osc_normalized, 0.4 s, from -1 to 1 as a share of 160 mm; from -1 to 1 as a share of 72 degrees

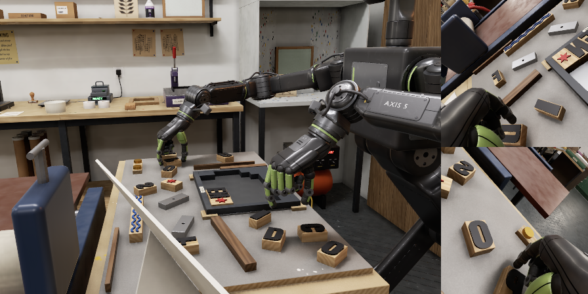R 602 -271 34, 0 0 -100, 95 30 0, 40, tips 15 9 124, 15 85 125, 6 43 74, -10 40 66, -21 39 60. L 398 238 86, 0 -1 -100, -100 0 0, 34, tips 15 -13 124, 15 -80 125, 6 -43 74, -10 -40 66, -21 -39 60. Base. Camera 657 906 386, -17 -95 -26, -98 18 -2

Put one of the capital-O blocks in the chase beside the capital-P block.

[0.000, 0.001, -0.013, 0.000, 0.000, 0.000, 0.40, 0.000, 0.068, 0.000, 0.000, -0.066, 0.000, 0.000, 0.000, 0.000, 0.000, 0.000, 0.000, 0.000, 0.000, 0.000, -0.019, 0.040, -0.006, 0.015, 0.001, 0.028, 0.21, 0.000, 0.026, 0.000, 0.000, -0.029, 0.000, 0.000, 0.000, 0.000, 0.000, 0.000, 0.000, 0.000, 0.000, 0.000, 0.000, 0.000, 0.000]
